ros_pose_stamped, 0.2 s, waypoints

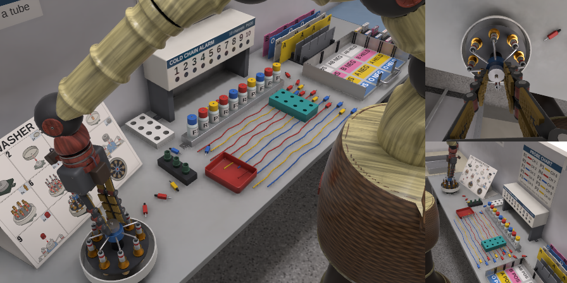R 610 339 167, -19 0 -98, -2 -100 0, 28. Base. Camera 189 764 871, 29 -70 -65, -93 -38 0
pose: {position: {x: 0.6096, y: 0.3389, z: 0.1670}, orientation: {x: -0.995, y: 0.009, z: 0.095, w: 0.001}}
gripper: {position: 0.0278}
base: {forward: 0.0000, left: 0.0000, turn_left: 0.000}

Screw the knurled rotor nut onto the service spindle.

pose: {position: {x: 0.6092, y: 0.3383, z: 0.1642}, orientation: {x: -0.995, y: 0.009, z: 0.095, w: 0.001}}
gripper: {position: 0.0380}
base: {forward: 0.0000, left: 0.0001, turn_left: 0.000}
